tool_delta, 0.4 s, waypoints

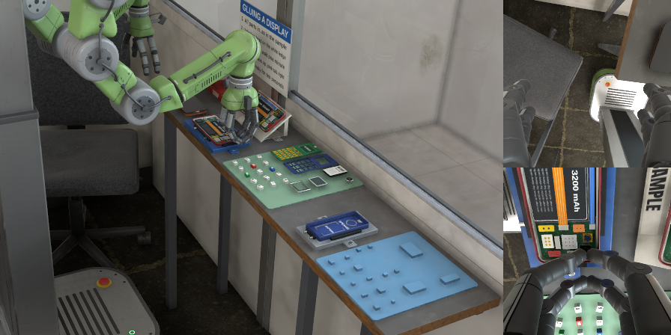R 10 929 1798, 0 100 0, 88 0 47, 0, tips 18 -8 146, 18 7 146, -18 5 145, -18 -5 145. L -298 883 2175, 0 100 0, 57 0 -82, 126, tips 18 74 147, 18 -74 147, -18 -74 147, -18 74 147. Base. Camera 961, 2 49 87, 100 -5 0

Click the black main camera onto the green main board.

R500499508500500500500t500513493i500480489m500481489r500519489 L500500500 B500500500
